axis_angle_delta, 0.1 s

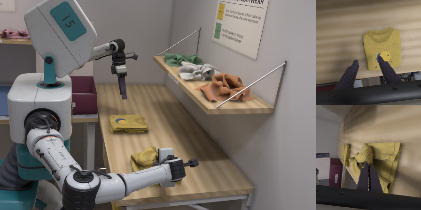R 466 -199 858, 8 86 -50, 0 -50 -87, 3. L 407 328 957, 17 0 -99, 0 -100 0, 60. Base. Camera 143 -1171 1504, 27 89 -36, 96 -26 9

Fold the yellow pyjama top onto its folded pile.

right position: -0.1 -0.3 0.4; rotation: 1.00 0.00 0.00 5.0
left position: 0.0 0.0 0.0
